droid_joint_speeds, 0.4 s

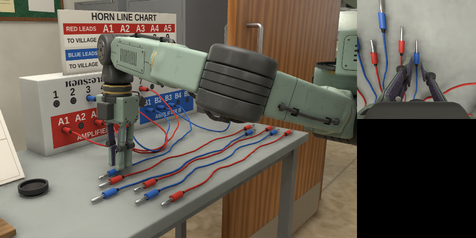R joints -86 106 83 104 -105 -94 -113, 631 265 33, -1 5 -100, 100 6 -1, 21. Torso joints 547. Base. Camera 31 767 324, 62 -74 -25, -77 -64 -1

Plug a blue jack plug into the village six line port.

[0.00, -0.03, 0.04, 0.02, 0.04, 0.04, -0.01, 0.82, 0.001, 0.000, 0.000, 0.000]
